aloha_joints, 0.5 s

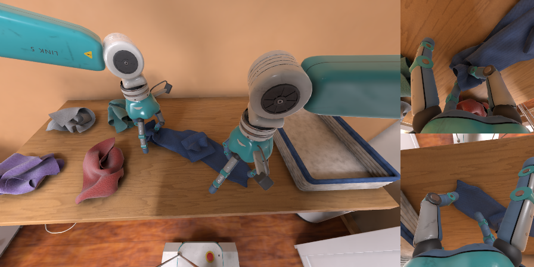R joints 45 29 -74 104 50 -86 39, 333 -98 41, 1 0 -100, 74 67 1, 46, tips 0 -30 123, 98 0 107, 0 30 123, -98 0 107. L joints 61 32 -84 79 -109 67 -27, 459 151 32, 1 -1 -100, 1 -100 1, 2, tips 0 10 122, 75 0 122, 0 -6 123, -75 0 122. Torso joints 632. Base. Head 0 48. Camera 155 0 354, 67 0 -74, 0 -100 0
[1.067, 0.557, -1.467, 1.374, -1.906, 1.169, -0.476, 0.02, 0.000, 0.010, 0.122, 0.075, 0.000, 0.122, 0.000, -0.006, 0.123, -0.075, 0.000, 0.122, 0.794, 0.504, -1.284, 1.811, 0.878, -1.500, 0.674, 0.36, 0.000, -0.030, 0.123, 0.098, 0.000, 0.107, 0.000, 0.030, 0.123, -0.098, 0.000, 0.107, 0.632, 0.000, 0.000, 0.000, 0.001, 0.838]

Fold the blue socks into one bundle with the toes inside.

[1.067, 0.557, -1.467, 1.374, -1.906, 1.170, -0.475, 0.00, 0.000, -0.021, 0.095, 0.076, 0.000, 0.122, 0.000, 0.035, 0.074, -0.076, 0.000, 0.122, 0.788, 0.480, -1.328, 1.717, 0.864, -1.421, 0.534, 0.37, 0.000, -0.030, 0.123, 0.098, 0.000, 0.106, 0.000, 0.030, 0.123, -0.098, 0.000, 0.106, 0.632, 0.000, 0.000, 0.000, 0.002, 0.838]
